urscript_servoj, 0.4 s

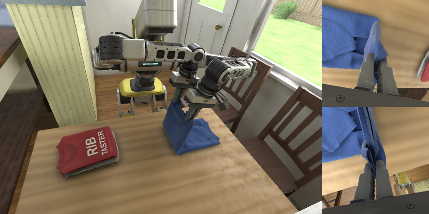R joints 120 -6 -93 89 -62 96 -91, 315 76 961, 5 -20 -98, 8 -98 20, 5. L joints 102 36 -82 98 109 -90 -110, 435 88 960, -1 -26 -97, 10 -96 26, 7. Torso joints 283. Base. Camera 848 -177 1395, -73 25 -64, 26 96 9
servoj([2.0957, -0.1102, -1.6241, 1.5599, -1.0840, 1.6803, -1.5970]) # right
rq_move(244) # right
servoj([1.7756, 0.6366, -1.4283, 1.7099, 1.9014, -1.5733, -1.9214]) # left
rq_move(239) # left
set_torso([0.283])
set_base([0.000, 0.000, 0.0000])

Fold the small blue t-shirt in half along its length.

servoj([2.0959, -0.0670, -1.6327, 1.5961, -1.0795, 1.6768, -1.5666]) # right
rq_move(240) # right
servoj([1.7862, 0.5811, -1.4468, 1.6698, 1.9100, -1.5594, -1.9515]) # left
set_base([0.000, 0.000, 0.0514])
